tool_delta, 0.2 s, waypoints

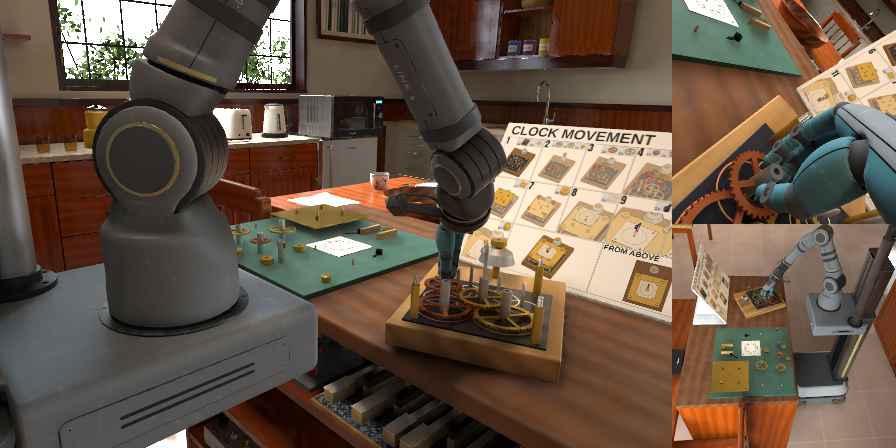R 162 249 666, -2 99 11, 31 -10 95, 12, tips 13 26 105, 20 52 106, 5 48 104. Base. Camera 323, 0 26 97, 100 -1 0

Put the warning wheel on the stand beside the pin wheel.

R500500500500500500504t500499500i500503499m500504501 B500500500
